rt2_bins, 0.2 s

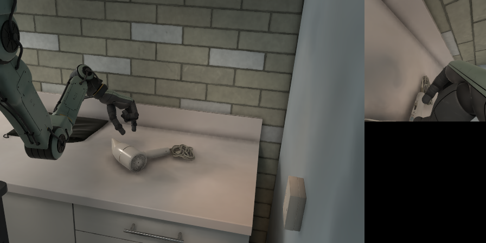R 651 -98 108, -32 -45 -83, 81 -58 1, 16, tips 20 32 149, 20 81 150, 8 52 89, -13 48 80. Camera -589 -576 671, 91 19 -37, 23 -97 4

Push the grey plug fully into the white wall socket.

0 136 90 136 162 104 124 222 128 128 128 127 129 128 128 128 128 128 128 128
